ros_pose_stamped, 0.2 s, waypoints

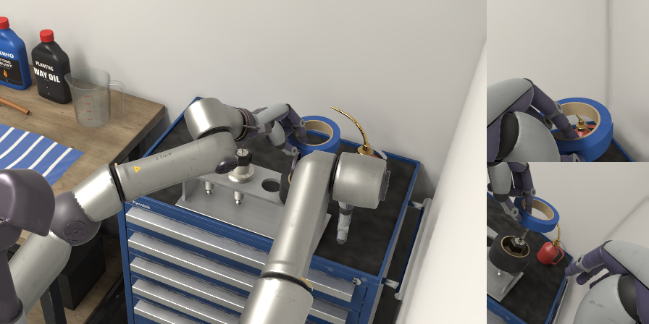R 453 -374 1256, 15 1 -99, 99 0 15, 106, tips 16 -12 136, 28 115 137, 6 115 138, -18 116 134. L 619 -224 1233, 23 -57 -79, -96 1 -30, 0, tips 17 -38 136, 24 -65 137, 6 -32 79, -11 -28 71. Camera -425 -456 2064, 73 25 -64, 36 -93 6
right_pose: {position: {x: 0.4534, y: -0.3745, z: 1.2556}, orientation: {x: 0.705, y: 0.705, z: 0.056, w: 0.050}}
right_gripper: {position: 0.1056}
right_thumb: {thumb_x: 0.0163, thumb_y: -0.0123, thumb_z: 0.1356}
right_index: {index_x: 0.0284, index_y: 0.1151, index_z: 0.1372}
right_middle: {middle_x: 0.0055, middle_y: 0.1152, middle_z: 0.1381}
right_ring: {ring_x: -0.0176, ring_y: 0.1157, ring_z: 0.1341}
left_pose: {position: {x: 0.6187, y: -0.2245, z: 1.2326}, orientation: {x: 0.631, y: -0.704, z: 0.308, w: 0.110}}
left_gripper: {position: 0.0000}
left_thumb: {thumb_x: 0.0174, thumb_y: -0.0382, thumb_z: 0.1362}
left_index: {index_x: 0.0237, index_y: -0.0651, index_z: 0.1375}
left_middle: {middle_x: 0.0055, middle_y: -0.0323, middle_z: 0.0788}
left_ring: {ring_x: -0.0110, ring_y: -0.0279, ring_z: 0.0705}

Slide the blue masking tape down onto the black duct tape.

right_pose: {position: {x: 0.4534, y: -0.3745, z: 1.2557}, orientation: {x: 0.705, y: 0.705, z: 0.056, w: 0.050}}
right_thumb: {thumb_x: 0.0163, thumb_y: -0.0121, thumb_z: 0.1362}
right_index: {index_x: 0.0288, index_y: 0.1154, index_z: 0.1376}
right_middle: {middle_x: 0.0055, middle_y: 0.1154, middle_z: 0.1380}
right_ring: {ring_x: -0.0172, ring_y: 0.1158, ring_z: 0.1343}
left_pose: {position: {x: 0.6186, y: -0.2243, z: 1.2265}, orientation: {x: 0.632, y: -0.705, z: 0.303, w: 0.110}}
left_gripper: {position: 0.0004}
left_thumb: {thumb_x: 0.0214, thumb_y: -0.0563, thumb_z: 0.1301}
left_index: {index_x: 0.0227, index_y: -0.0473, index_z: 0.1304}
left_middle: {middle_x: 0.0055, middle_y: -0.0323, middle_z: 0.0785}
left_ring: {ring_x: -0.0109, ring_y: -0.0279, ring_z: 0.0703}
